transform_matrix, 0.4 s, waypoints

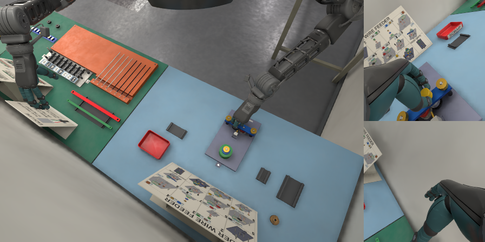R 405 -466 411, 0 0 -100, 100 0 0, 96, tips 15 -12 123, 21 106 124, 4 106 125, -13 107 122. L 361 205 87, 2 -4 -100, -77 63 -5, 14, tips 15 -31 124, 24 -60 125, 6 -60 125, -10 -43 56. Base. Camera 751 64 974, -40 -12 -91, -6 99 -10
right matrix: -0.001 1.000 0.000 0.405 1.000 0.001 0.000 -0.466 0.000 0.000 -1.000 0.411; gripper: 0.096; thumb: 0.015 -0.012 0.123; index: 0.021 0.106 0.124; middle: 0.004 0.106 0.125; ring: -0.013 0.107 0.122
left matrix: -0.634 -0.773 0.023 0.361 -0.773 0.633 -0.045 0.205 0.020 -0.046 -0.999 0.087; gripper: 0.014; thumb: 0.015 -0.031 0.124; index: 0.024 -0.060 0.125; middle: 0.006 -0.060 0.125; ring: -0.010 -0.043 0.056
base: 0.000 0.000 0.000

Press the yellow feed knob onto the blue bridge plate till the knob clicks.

right matrix: -0.001 1.000 0.000 0.405 1.000 0.001 0.000 -0.467 0.000 0.000 -1.000 0.411
left matrix: -0.634 -0.773 0.022 0.361 -0.773 0.633 -0.044 0.206 0.020 -0.046 -0.999 0.074; gripper: 0.000; thumb: 0.017 -0.057 0.114; index: 0.021 -0.047 0.120; middle: 0.006 -0.046 0.118
